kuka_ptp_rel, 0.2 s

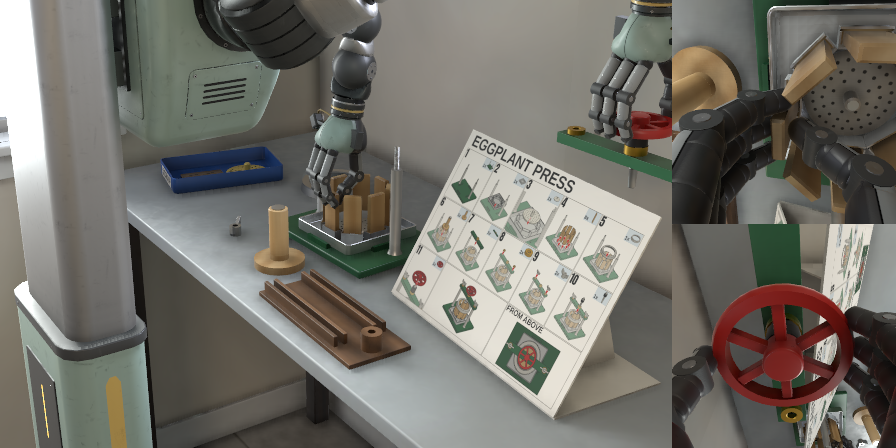R joints 129 38 -133 89 -73 30 -46, 582 -323 363, 0 0 -100, -100 0 0, 93, tips 0 -57 145, 23 48 146, 0 54 146, -23 50 147. L joints 94 38 -124 104 -64 5 -28, 439 223 104, -19 1 -98, 98 -4 -19, 8, tips 0 12 145, 23 -3 145, 0 -13 148, -23 -9 146. Torso joints 842. Base. Camera -488 -1219 780, 50 77 -39, 84 -54 0

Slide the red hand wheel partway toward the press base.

R: GRIP(78.4)
L: GRIP(13.5)
L: SET_thumb({thumb_x 0.0, thumb_y 4.5, thumb_z 0.3})
L: SET_index({index_x 0.0, index_y -3.9, index_z 1.0})
L: SET_middle({middle_x 0.0, middle_y -3.7, middle_z 0.0})
L: SET_ring({ring_x 0.0, ring_y -5.3, ring_z 0.2})
